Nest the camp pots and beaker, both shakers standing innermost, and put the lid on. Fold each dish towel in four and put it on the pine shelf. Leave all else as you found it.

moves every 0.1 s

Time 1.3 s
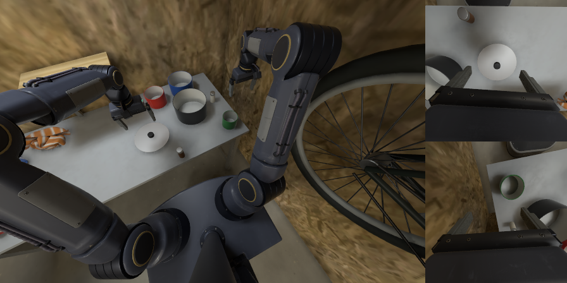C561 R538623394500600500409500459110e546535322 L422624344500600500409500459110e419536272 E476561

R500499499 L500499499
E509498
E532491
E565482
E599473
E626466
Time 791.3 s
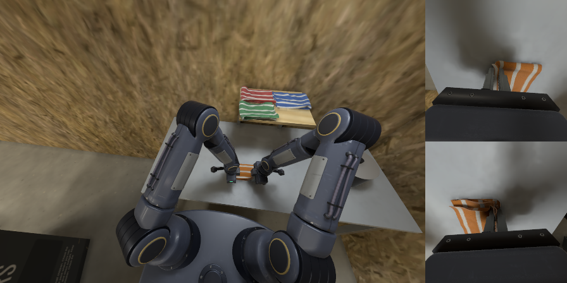C551 R560691335488599508496508400004e582559310 L529692336513599508504491600009e492562321 E508552

hold
hold
hold
R500500500 L498500500
R501498500 L498498501
R501494502 L499495502
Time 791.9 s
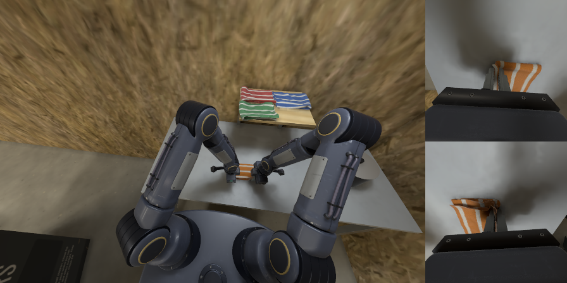C551 R560691335488599509496509400004e583559310 L529691337513599508504491600009e491562321 E508552

R501490503500501499500 L500490502501501500500
R500487504501501499500 L500486503
R500485503 L500485504501501500500
R500484504501501500500 L500485505501501500500
R501483505502501500500 L501483506502501500500
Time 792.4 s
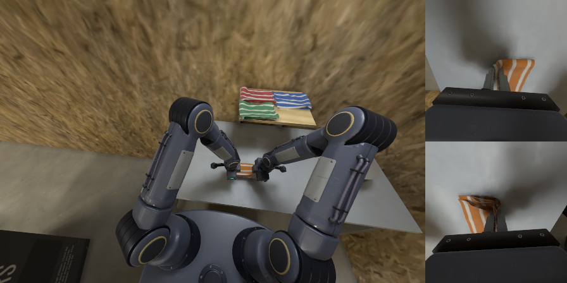C551 R561685337489599510495510401004e584555305 L529685339513599509505490599009e487558320 E508552

R501480506503501500500 L502480506502501500500
R502477506503501499500 L503476508503501500500
R503474508503501499500 L503474509503501500500
R502473508503501500500 L503473509504501500500
R503472508504501500500 L503472510504501500500
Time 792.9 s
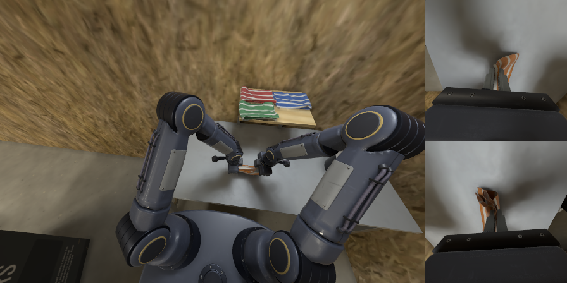C551 R562675341490598515493514401004e586548297 L531675343513598513507486599009e482551316 E508552

R503472508504501500500 L504472510504501500500
R503472508504501499500 L503472510503501499500
R503470508504502499500 L503470509504501499500
R503467506504502499500 L503467508504501500500
R504464505504501500500 L505464506505502500500
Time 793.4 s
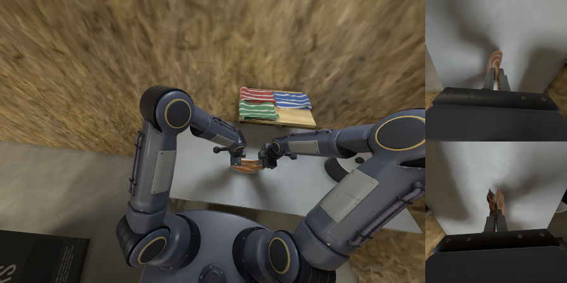C551 R564660345491597522491521403004e587541285 L533660348514597520509479597009e476545311 E508552

R505462504505501500500 L506462505505502499500
R505461504505502499500 L505461504505502499500
R504460503505502499500 L505460504504501500500
R503459504505501499500 L504460505504501500500
R504460504504501500500 L505460505504501499500
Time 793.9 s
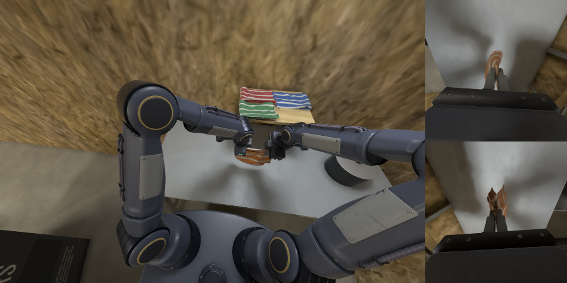C551 R566638348492595531488530405004e587534270 L536639351515595528512471595006e470538305 E508552

R504460504504500500500 L504460505504501499500
R504459505504500500500 L504459504504500500500
R503461504503500499500 L504461504504500500500
R503462504503500499500 L504462504503500499500
R503465504503500499500 L503465504503500499500
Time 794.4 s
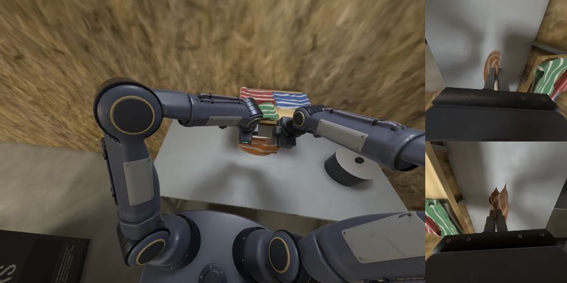C551 R568620350493593536488535407004e586531259 L538621354516593533512465593006e465534299 E508552

R502473504 L502473503
R500483502501500500500 L501483502
R500492501 L500492501
R500497500501500500500
R499499499 L499499499501500500500
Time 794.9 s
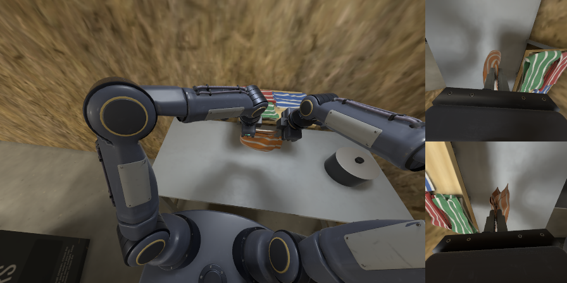C551 R570611352493592538488537408004e586531256 L539611355516592535512463592006e464533298 E508552

hold
hold
hold
hold
hold
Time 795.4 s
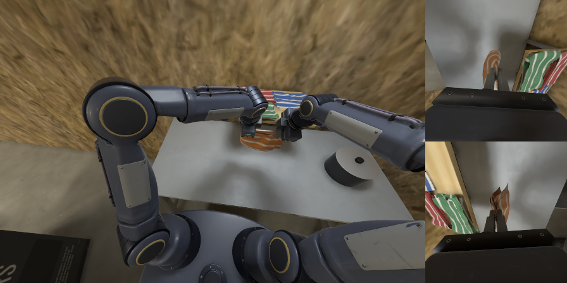C551 R569611352493592538489537408004e586531256 L539611355516592536512462592006e464533297 E508552

hold
hold
hold
hold
hold
hold
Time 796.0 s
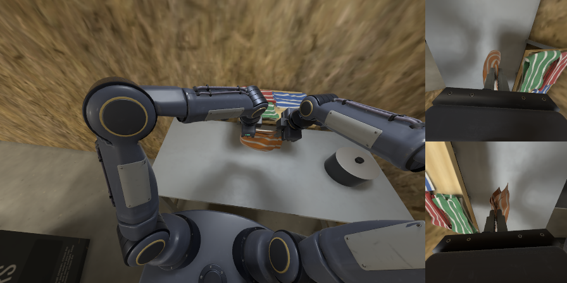C551 R569611352493592538488537408004e586531256 L539611355516592536512462592006e464533297 E508552

hold
hold
hold
hold
hold
B500495500
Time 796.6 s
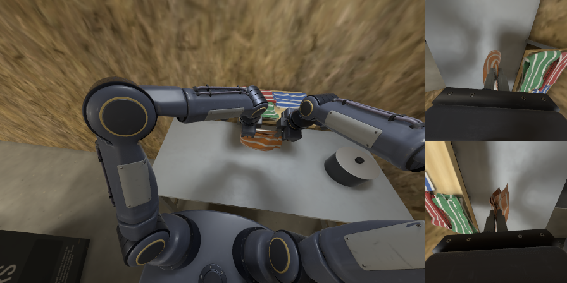C551 R569611352493592538489537408004e586531256 L539611355516592536512462592006e464533297 E508552

B500483500
B500468500
B500453500
B500444500
B500440501
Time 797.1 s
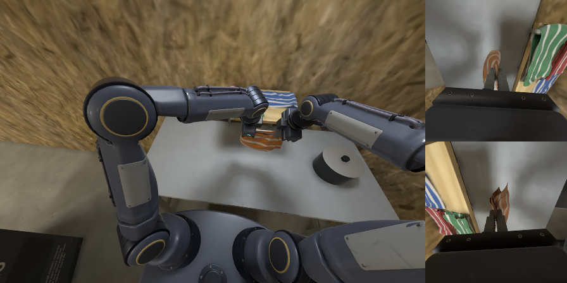C551 R570611352493592538488537408004e583531257 L539611355516592536512462592006e461533298 E508552

B500440501
R497499499 B500443500
B500452500
B500466500
B500481500
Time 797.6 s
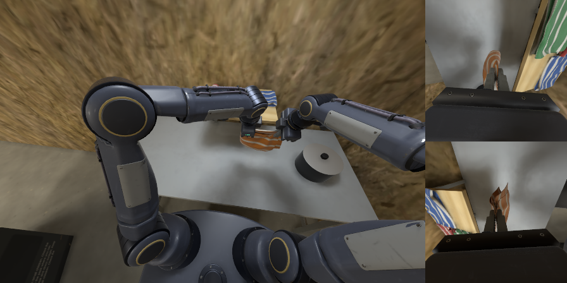C551 R568611352493592538488537408004e583531257 L538611355516592536512462592006e462533298 E508552

hold
hold
hold
hold
hold
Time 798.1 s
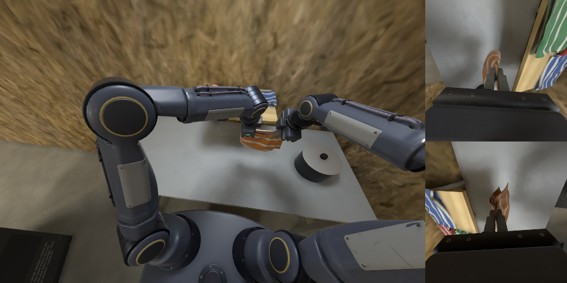C551 R569611352493592538489537408004e586531256 L539611355516592536512462592006e464533297 E508552

hold
hold
hold
hold
R499495500 L499495500
R499489502501500500500 L499489502501500500500
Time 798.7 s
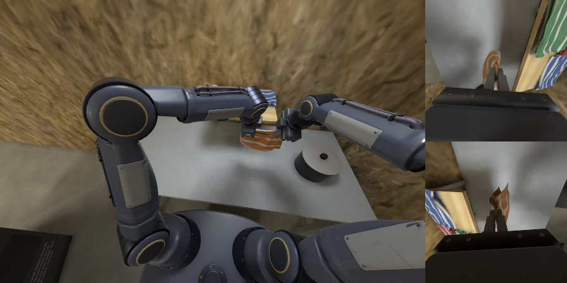C551 R569610352493592538488537408004e586531256 L539610355516592536512462592006e464533297 E508552

R498479505502500500500 L498479505502500499500
R498470508503500500500 L497470508502500499500
R497463510503500499500 L497463510503500499500
R497460511504500499500 L497460512503500500500
R498461513504500500500 L498461513504500500500
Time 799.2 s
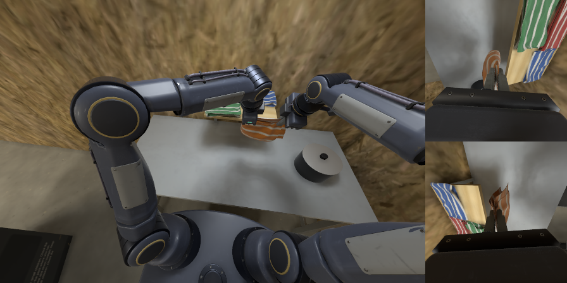C551 R569597356493591541489540409004e585530255 L538597359517591539511459590006e462532296 E508552

R499465515504500500500 L498465515504500499500
R500472519504500499500 L500472518504500499500
R501478522505500499500 L501478522505500499500
R503484525506500499500 L502484525506500500500
R503487526506500499500 L503487526506500499500
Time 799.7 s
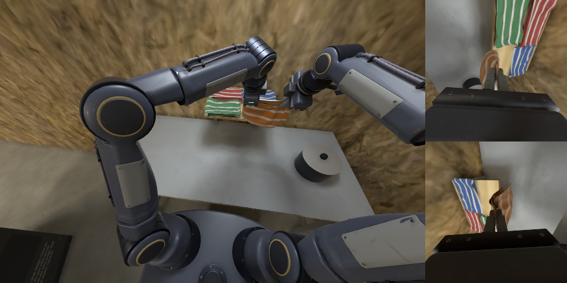C551 R569582367494587549489548413004e585531260 L539582370518587546511452587006e464533298 E508552

R503488527506500499500 L503488527506500499500
R503489528507500499500 L503489529506500499500
R503492530507500499500 L503492530506500499500
R503495531506501499500 L503496531506500499500
R504498533506501499500 L504498533506500499500
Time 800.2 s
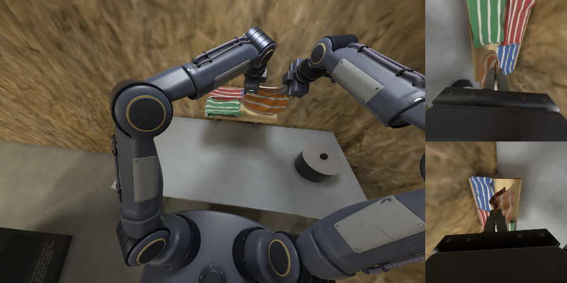C551 R571578382495582557490556418004e585533271 L541578386519582554511443582006e470537303 E508552

R504499535506500499500 L504498535506500499500
R505499534506500499500 L504499534506500499500
R504499532506500499500 L503500531505500499500
R503500528 L503501528504500499500
R502501525503500500500 L502501525
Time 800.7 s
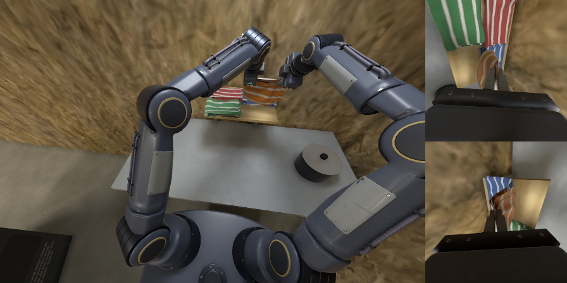C551 R573578399496577564490563423004e584538283 L543578403520577561510437577006e476545311 E508552

R502502522 L503502522
R502503520 L502503520501500500500
R502503518 L501503518
R501502516 L501502516
R501501512 L501501512
